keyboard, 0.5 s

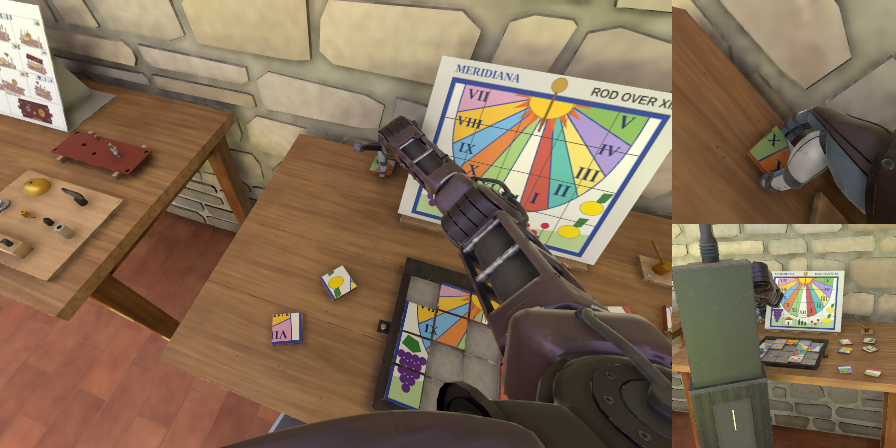R 126 579 587, 0 100 1, 15 -1 99, 54, tips 13 5 105, 20 73 105, 6 70 105, -8 33 54, -18 33 49. Base. Camera 1431, 0 83 56, 100 0 0

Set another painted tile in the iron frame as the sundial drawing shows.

> r27 s2 q1 x16 thumb 1 -2 0 middle 0 -1 0 ring 0 0 -3 little 0 1 -3
